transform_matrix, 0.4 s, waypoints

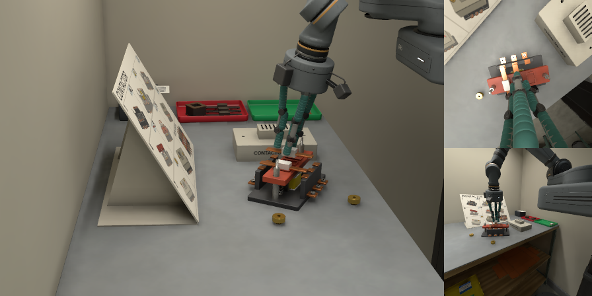R 469 198 951, 18 -11 -98, -2 -99 10, 21. Base. Camera 722 1446 1427, -9 -93 -36, -100 9 1
matrix: 0.984 -0.024 0.177 0.469 -0.005 -0.994 -0.106 0.198 0.178 0.103 -0.978 0.951; gripper: 0.021
base: 0.000 0.000 0.000

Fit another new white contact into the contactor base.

matrix: 0.984 -0.024 0.177 0.468 -0.005 -0.994 -0.106 0.198 0.178 0.104 -0.978 0.932; gripper: 0.015
